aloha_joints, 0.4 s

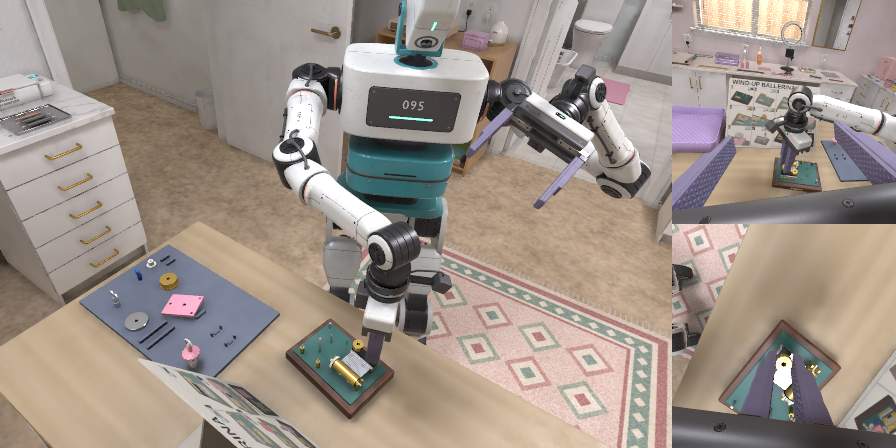R joints 83 2 -75 43 -106 95 -40, 602 -56 885, 0 0 -100, 98 -18 0, 20. L joints 50 57 -12 139 -105 68 44, 450 132 1192, 72 -63 -30, -56 -78 29, 128. Torso joints 333. Base. Camera 1086 -131 1562, -78 -2 -62, -7 100 6
[0.868, 0.996, -0.209, 2.435, -1.838, 1.185, 0.774, 1.00, 1.447, 0.030, -1.307, 0.748, -1.846, 1.654, -0.701, 0.15, 0.333, 0.000, 0.000, 0.000]

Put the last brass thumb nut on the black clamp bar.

[0.867, 0.997, -0.208, 2.435, -1.837, 1.185, 0.774, 1.00, 1.444, 0.024, -1.309, 0.739, -1.848, 1.649, -0.702, 0.11, 0.333, 0.000, 0.000, 0.000]
